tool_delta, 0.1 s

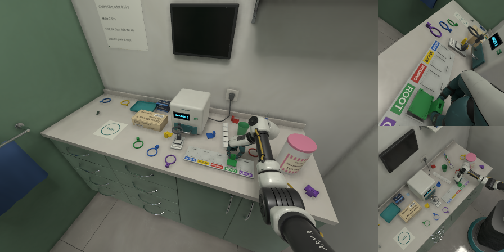R 229 617 506, -1 100 -1, -93 -1 37, 10, tips 15 29 124, 16 63 126, 6 45 62, -10 43 56, -22 42 51. Base. Camera 669, 0 64 77, 100 0 0

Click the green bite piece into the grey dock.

R501500500500500500490t501511497i501488496m500500500r500500500l500500500 B500500500
